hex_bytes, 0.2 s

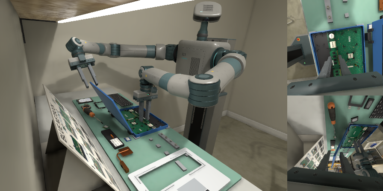R -256 249 824, 50 69 -52, 82 -18 54, 38. L 27 432 819, 0 100 0, -83 0 -56, 29. Base. Camera 462, 2 34 94, 100 -6 0

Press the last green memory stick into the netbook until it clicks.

8037FA802800800800B3F8008007B9800800800FFE800800800
